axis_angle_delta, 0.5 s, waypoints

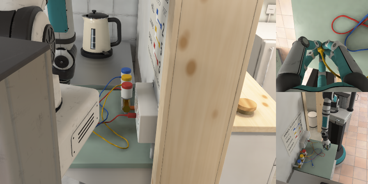R 451 154 66, 11 24 -97, -53 -81 -26, 7, tips 0 -17 144, 11 -2 146, 6 7 143, -5 8 143, -12 -1 145. Base. Camera -324 -282 625, 87 18 -46, 23 -97 6

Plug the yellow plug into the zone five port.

position: -0.1 -0.6 1.0; rotation: -0.41 -0.18 -0.89 3.3; gripper: 2.2; thumb: 0.0 2.8 -2.1; index: -4.1 1.1 -4.1; middle: -1.9 -2.7 -2.8; ring: 1.8 -2.7 -2.8; little: 4.0 0.2 -3.7
base: 0.0 0.0 0.0
